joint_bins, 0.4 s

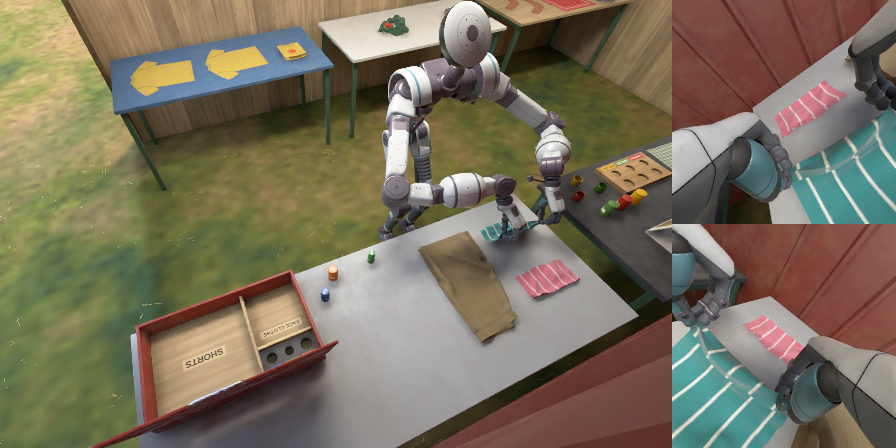R joints 88 33 -77 110 37 -79 64, 713 6 106, -1 -1 -100, 98 17 -1, 0, tips 22 52 151, 30 70 154, 6 66 152. L joints 68 50 -50 115 37 -78 49, 715 217 107, -1 0 -100, -100 4 1, 0, tips 22 -51 151, 30 -70 154, 6 -70 152. Torso joints 469. Base. Camera 1280 -1078 1369, -57 25 -78, 39 92 0

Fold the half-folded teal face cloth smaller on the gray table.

127 124 129 113 128 137 120 0 128 128 128 128 128 128 128 128 128 130 120 127 113 126 134 121 0 128 128 128 128 128 128 128 128 128 128 128 128 128
